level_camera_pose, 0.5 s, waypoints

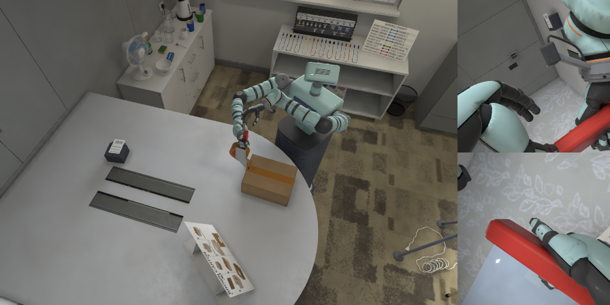R 99 1282 946, 70 -40 -59, -68 -14 -72, 0, tips 55 81 66, 18 34 66, 4 34 60. L 87 1227 1047, -33 31 -89, 94 0 -35, 42, tips 13 -12 105, 18 -67 105, 4 -67 105. Base. Camera 2758, -1 82 57, 100 2 0
R525820486570460441432486428000t500500500i500500500m500500500 L522807512467531411594500465042t500500500i500500500m500500500 B500500500

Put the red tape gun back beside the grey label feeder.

R524820487571461441432486428000t499500501i500499494m500501493 L521807512467531411594500465042i500499500 B509344534
